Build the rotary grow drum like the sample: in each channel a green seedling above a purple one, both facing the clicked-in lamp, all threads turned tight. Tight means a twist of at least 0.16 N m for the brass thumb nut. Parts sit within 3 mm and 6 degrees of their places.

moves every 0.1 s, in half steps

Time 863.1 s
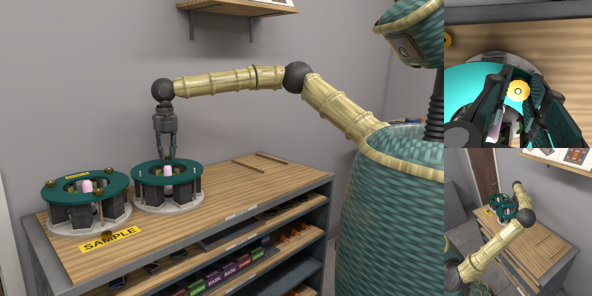C516 R453587524500600500597500523025e573519536

R500500497500608500500
R500500497500608500500
R500500497500608500500e496470478
R500500497500608500500
R500502497498608499500e496468475
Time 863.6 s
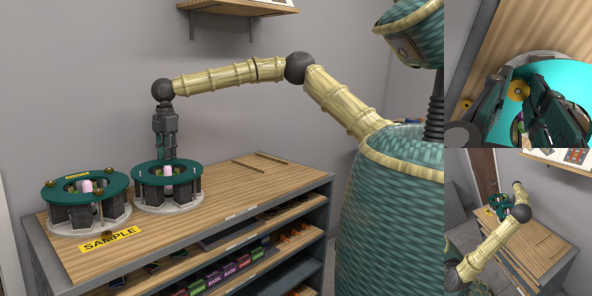C516 R453587524499600500571500429025e572511530

R500502497500608500500
R500502497500608500500e494468471
R500502497498610499500
R500502497498612499500e490466466
R500502497500612500500
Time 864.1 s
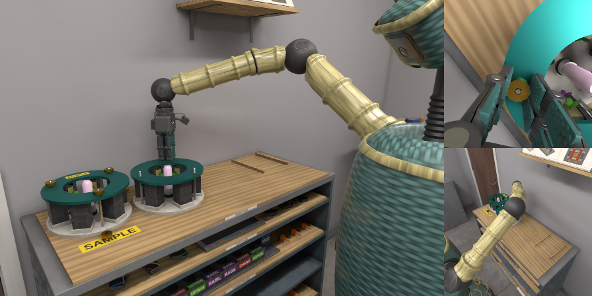C516 R453587524500600500475500403025e570501522

R500502497500612500500e488464457
R500502497498614499500
R500502497498614499500e485466452
R500502497500614500500
R500502497500616500500e482468446
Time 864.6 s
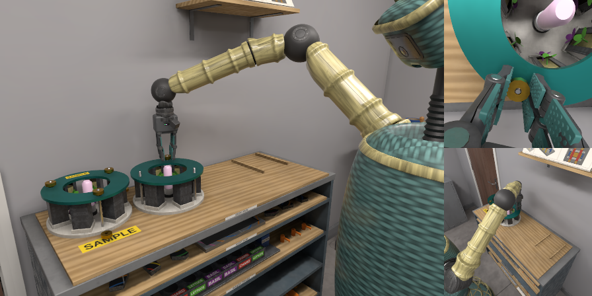C516 R453587524499600500403499476025e567491508

R500502497500618500500
R500502497500618500500
R500502497498618499500e473476437
R500502497498618499500
R500502497500618500500e470482432
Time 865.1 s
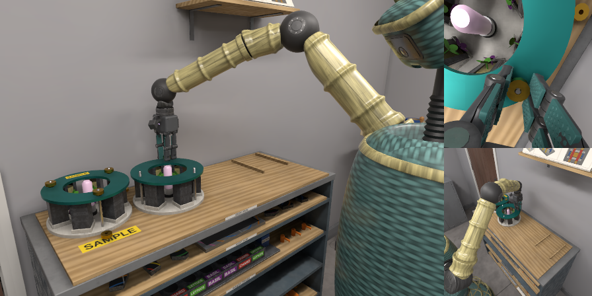C516 R453587524499600500436500577025e560484491

R500502497501620498500
R500502497500620497500e463492427
R500502497500618497500
R500500497498600499500
R500500497500554500500
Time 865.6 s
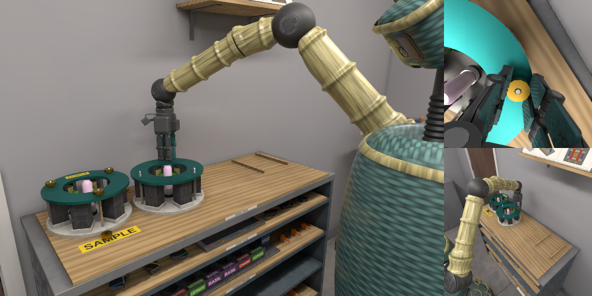C516 R453587524499600500531500595025e552481472

R500500497500516500500
hold
hold
hold
R500500497500498500513
hold
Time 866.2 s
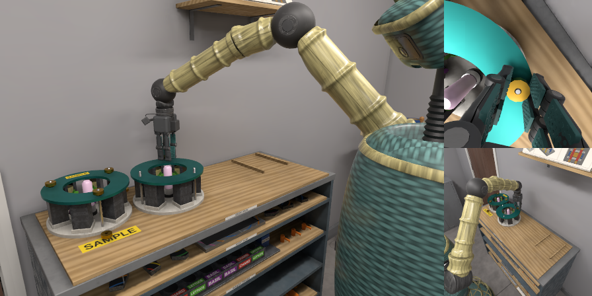C516 R453587523499600500533500594028e551481470

hold
R500500500
R502500501500496500500
R500500500500460500500e516500533
R500500500500412500500
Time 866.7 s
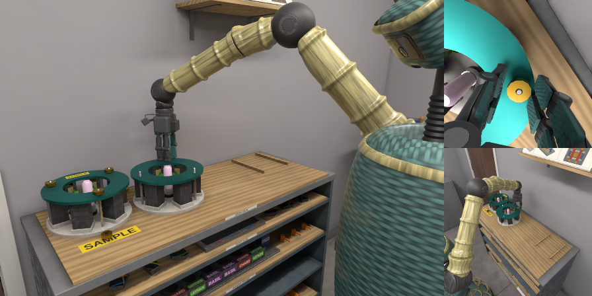C516 R453587523500600500521500598038e552481473

R500500503500388500500
R502500501500382500500e534510576
R500498497500382500500
R500498500500382500500e533518575
R500500500500382500500
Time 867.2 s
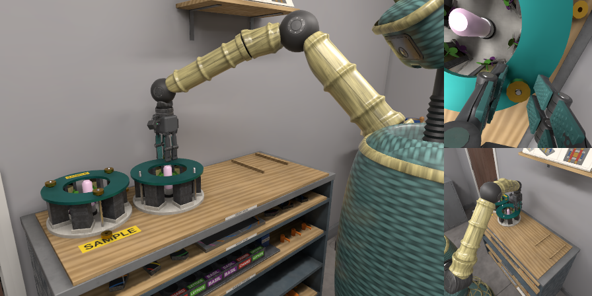C516 R453587523500600500423500563038e561484492

R500500500500380500500
R501500498500380500500e525530569
R500500500500382500500
R500500500500384500500e520536561
R498500499500386500500
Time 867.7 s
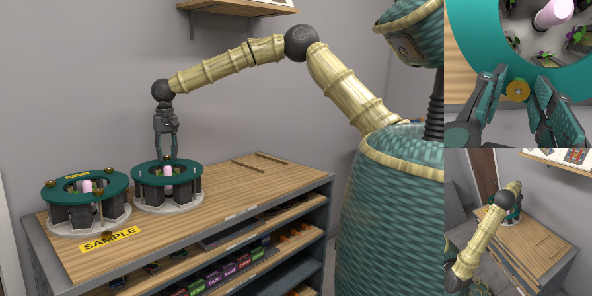C516 R453587524499600500409500458038e567492510

R501500498500388500500
R501500498500388500500e514538549
R500502500500388500500
R499502502500388500500e509540543
R500500497500388500500
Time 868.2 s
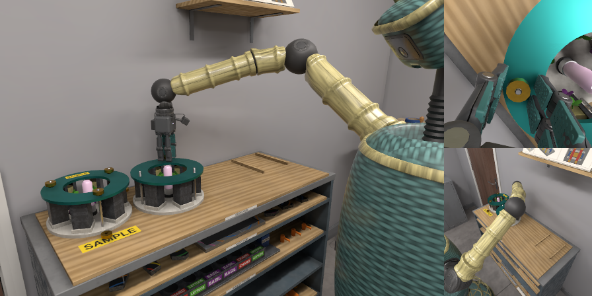C516 R453587524499600500493500400038e571502523

R500498497500390500500e506538536
R500500500500392500500
R500502500500392500500e504538530
R501500498500392500500
R500500500500392500500e501534526
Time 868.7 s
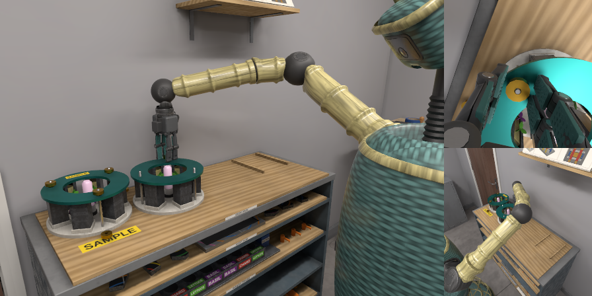C516 R453587524500600500582500443038e572512531

R498498499500392500500
R498502499500394500500e501536523
R501500498502392501500
R501500498502394501500e502530518
R501498498500396500500
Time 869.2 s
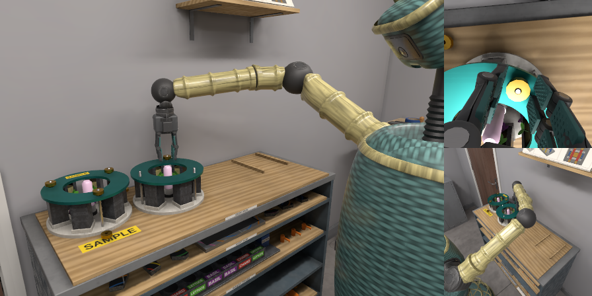C516 R453587524499600500592500540038e573520537

R500500500500396500500e498530516
R500500500500396500500
R500502500500408500481
R498500499500446500500e498516506
R500500497500482500500
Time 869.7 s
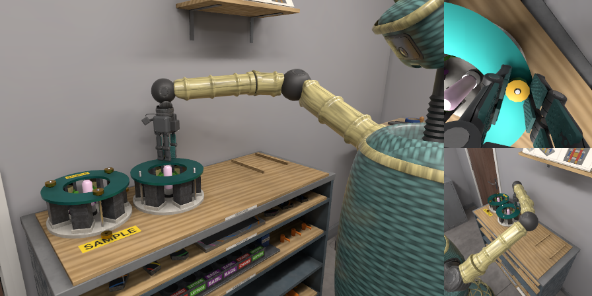C516 R453587524500600500534500594026e573527540

hold
R501500498500510500500
R500500497500548500492
R500500497500586500500e500480490
R500500497500600500500
